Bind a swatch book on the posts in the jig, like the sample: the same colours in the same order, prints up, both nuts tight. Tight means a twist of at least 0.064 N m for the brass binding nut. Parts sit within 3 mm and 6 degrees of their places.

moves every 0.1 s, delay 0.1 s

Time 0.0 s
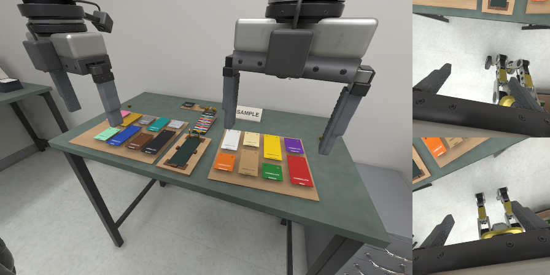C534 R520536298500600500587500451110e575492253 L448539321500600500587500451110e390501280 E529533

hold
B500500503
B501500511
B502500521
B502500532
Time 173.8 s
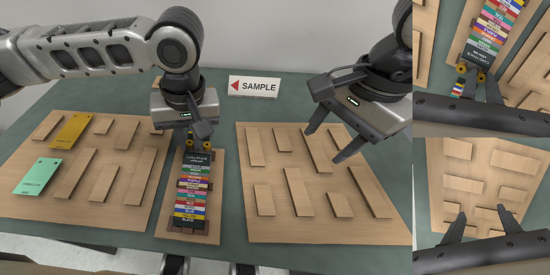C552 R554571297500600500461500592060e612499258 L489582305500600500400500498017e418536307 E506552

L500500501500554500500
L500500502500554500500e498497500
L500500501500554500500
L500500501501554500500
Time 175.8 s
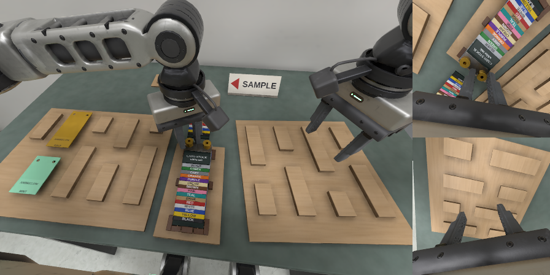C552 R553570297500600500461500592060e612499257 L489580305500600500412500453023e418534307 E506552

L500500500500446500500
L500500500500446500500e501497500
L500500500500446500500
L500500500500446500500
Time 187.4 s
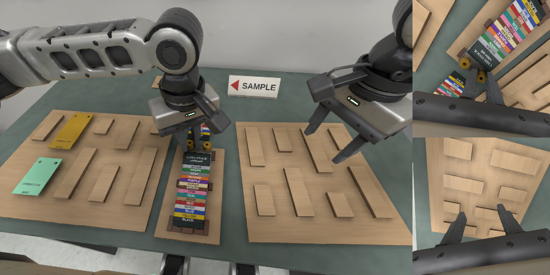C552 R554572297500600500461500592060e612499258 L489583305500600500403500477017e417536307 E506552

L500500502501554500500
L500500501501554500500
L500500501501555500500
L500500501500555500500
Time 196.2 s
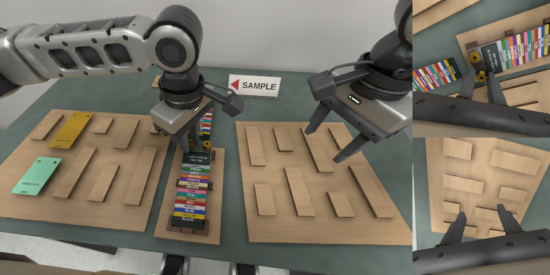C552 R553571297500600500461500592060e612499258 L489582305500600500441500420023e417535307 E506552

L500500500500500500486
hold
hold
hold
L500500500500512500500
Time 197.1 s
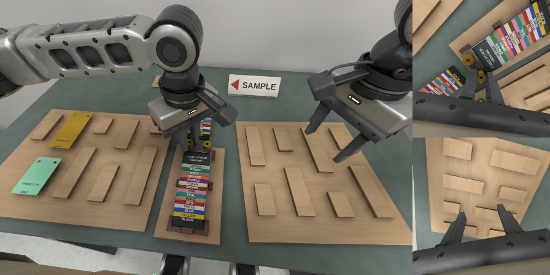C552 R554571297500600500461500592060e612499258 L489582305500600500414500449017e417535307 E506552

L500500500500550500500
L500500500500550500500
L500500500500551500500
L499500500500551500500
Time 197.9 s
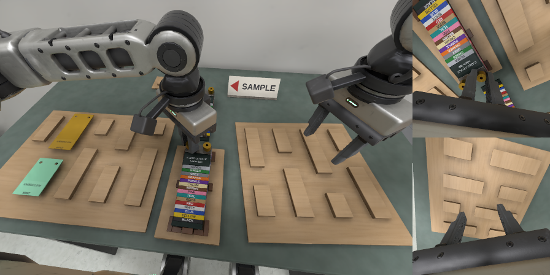C552 R553572297500600500461500592060e612499258 L489583305500600500441500581017e417537307 E506552

L500500501501501500500
hold
hold
L499500501500500501511
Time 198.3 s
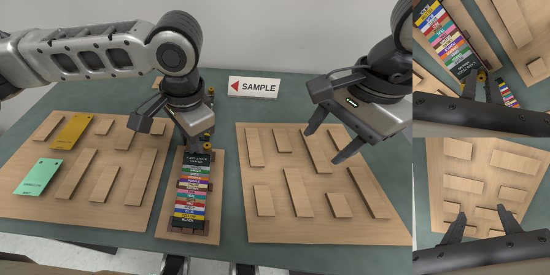C552 R554572297500600500461500592060e612499258 L489583305501600500443500582017e417537307 E506552

hold
hold
hold
L501498499500499500500
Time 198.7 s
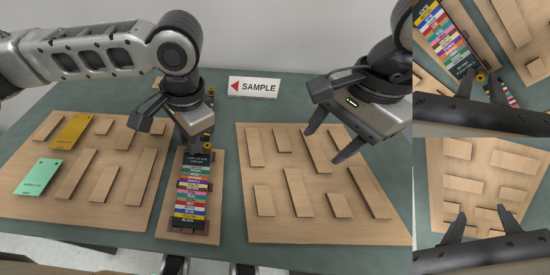C552 R554572297500600500461500592060e612499258 L489583305500600500443500582028e417536307 E506552

L501495499500497500500
L499490500500494500500
L496485500500490500500
L486484502500489500500
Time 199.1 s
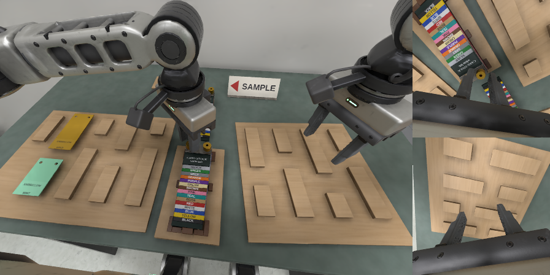C552 R553572297500600500461500592060e612499258 L489580305500600500437500578028e417535307 E506552

L470487504500491500500
L458491505500494500532
L454494504500496500500
L453497505500496500500
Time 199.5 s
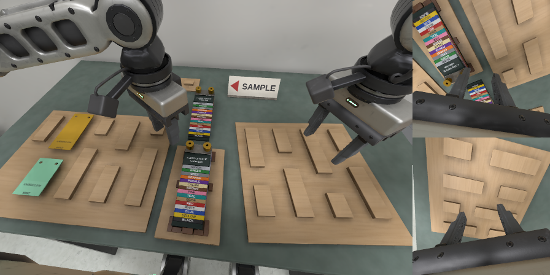C552 R554572297500600500461500592060e612500258 L475574307500600500428500570057e406533302 E506552

L452497505500496500500
L452497505500496500500
L452497505500496501500
L454497505500496501500
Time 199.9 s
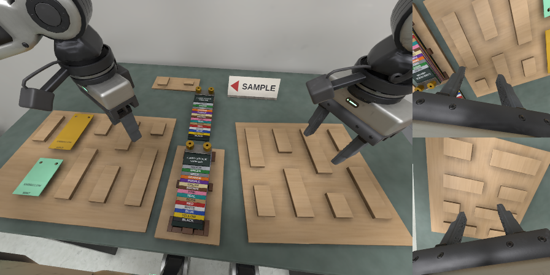C552 R554572297500600500461500592060e612500258 L454573309501600501424500565060e388533288 E506552

L457497505500496500500
L464498504500497500500
L476498503500498501500
L487499502
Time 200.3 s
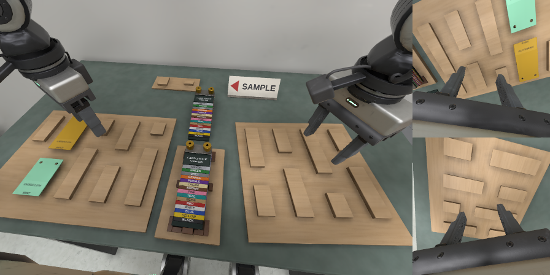C552 R554572297500600500461500592060e612500258 L436572311501600501421500561060e377532273 E506552

hold
hold
hold
R495501498500497500512
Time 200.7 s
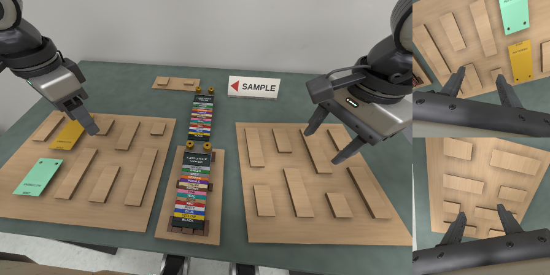C552 R554572297500600500461500592060e612499258 L434572312500600501421500561060e376532271 E506552

R489502496500494500500
R481504493500491500500
R474506491500488500500
R468507489500485500500
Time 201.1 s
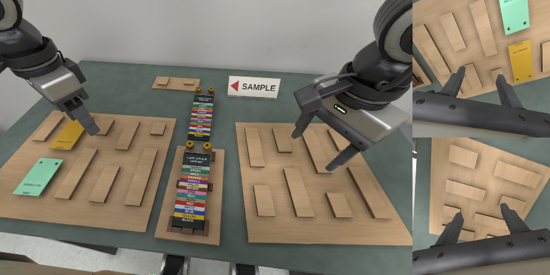C552 R547573294500600500451500587072e610498261 L434572312500600501421499561060e376532271 E506552

R466507488500484500500
R466507488500484500500
R466507487499484500500
R466508488500484501500e469495522
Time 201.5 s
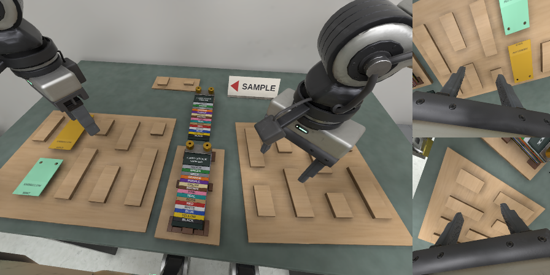C552 R532576289501600500431500573072e599496272 L434572312500600501421499561060e376532271 E506552

R466508488500484501500
R466507488500483500500
R466507488500483500500
R467507488500484501500
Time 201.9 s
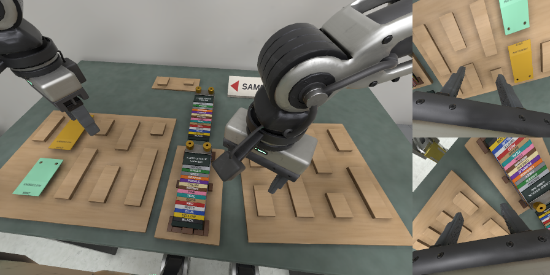C552 R517580284501600500415501553072e584495282 L434572312500600501421499561060e376532271 E506552

R467507488500484501500
R466507488500484500500
R466507488500484500500
R468507488500485501500
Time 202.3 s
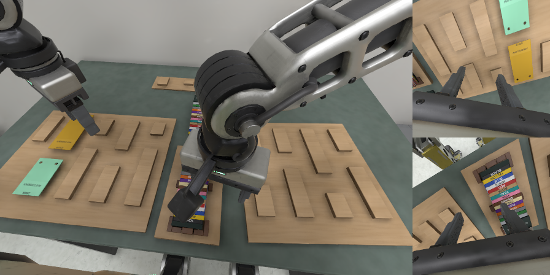C552 R502583279501600500405501531072e568496289 L434572312500600501421499561060e376532271 E506552

R471507490500486501500
R478505493500490500500
R486503495500494500500
R494501497
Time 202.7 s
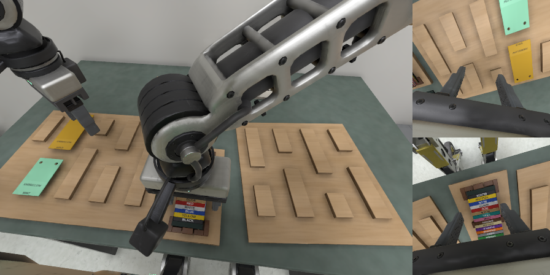C552 R491586275501600500401501513072e554499292 L434572312500600501421499561060e376532271 E506552

R498500499500499501500
hold
hold
R501505500
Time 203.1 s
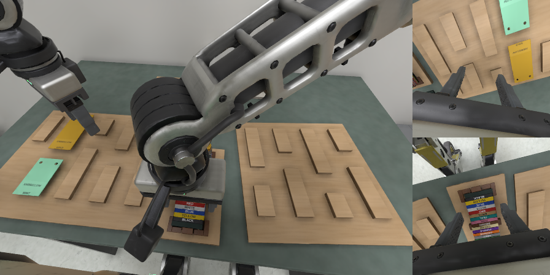C552 R490586274500600500401500511072e553500293 L434572312500600501421499561060e376532271 E506552

R501511501
R502514501
R502514500
R502510499
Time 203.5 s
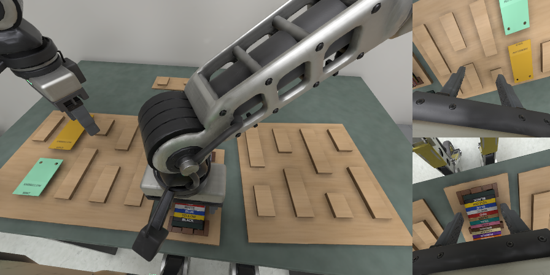C552 R491590275500600500401500511072e552502293 L434572312500600501421499561060e376532271 E506552

R502506500
R502503500
hold
R501500500
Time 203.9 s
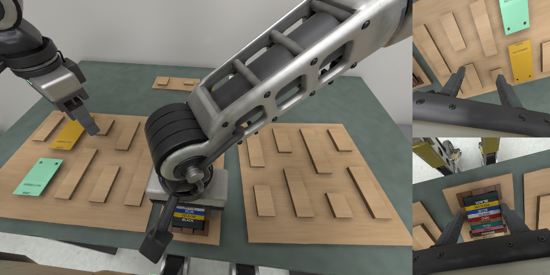C552 R491593274500600500401500511072e552503294 L434572312500600501421499561060e376532271 E506552

R502500500
R502501500
hold
R501501500
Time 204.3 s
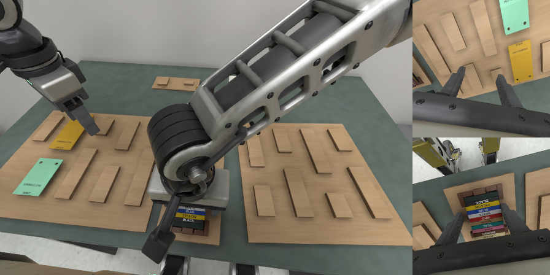C552 R492593274500600500401500511072e552503294 L434572312500600501421499561060e376532271 E506552

hold
hold
hold
R499499500
R497497500
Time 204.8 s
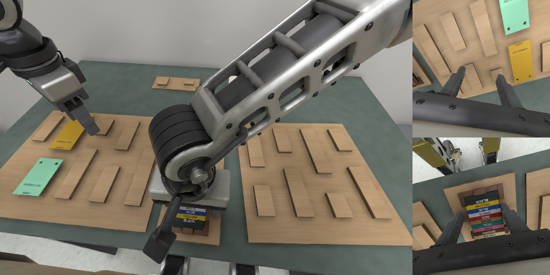C552 R492593274500600500401500511072e552503294 L434572312500600501421499561060e376532271 E506552

R497489500
R499480500
R504469501
R511463502
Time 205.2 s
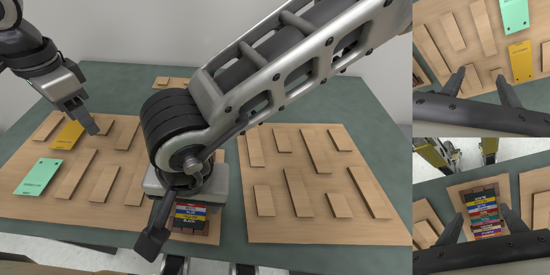C552 R492585275500600500401500511072e555499292 L434572312500600501421499561060e376532271 E506552

R526472504e535484489
R541485506
R549492508499500499500
R550494508
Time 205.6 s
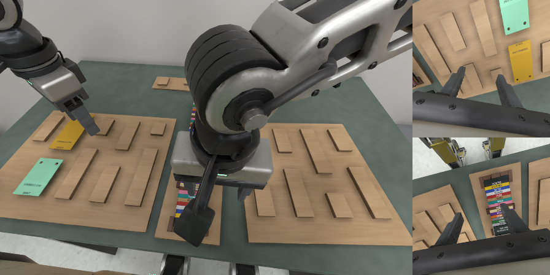C552 R505576276500600500401500511072e568495288 L434572312500600501421500561060e376532271 E506552

R549494508
R549494508
R547494507
R543494507
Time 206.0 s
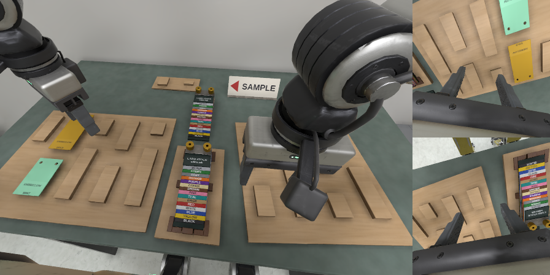C552 R527573280500600499401500511072e593497278 L434572312500600501421500561060e376532271 E506552

R532496505
R520498503
R509499502
hold
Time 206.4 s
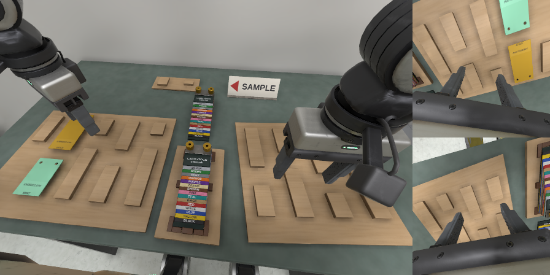C552 R539572281500600499401500511072e607502267 L434572312500600501421500561060e376532271 E506552

hold
hold
hold
hold
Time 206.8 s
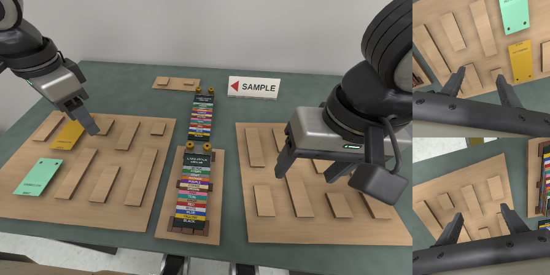C552 R539572281500600499401500511072e608502266 L434572312500600501421499561060e376532271 E506552

hold
hold
hold
hold
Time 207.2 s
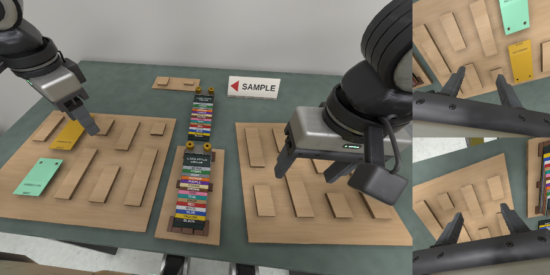C552 R539572282500600499401500511072e608502266 L434572312500600501421499561060e376532271 E506552

hold
hold
hold
hold
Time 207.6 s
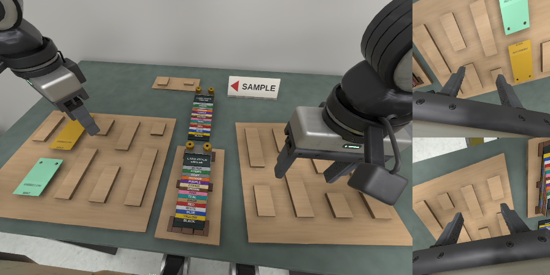C552 R539572282500600499401500511072e608502266 L434572312500600501421499561060e376532271 E506552

done
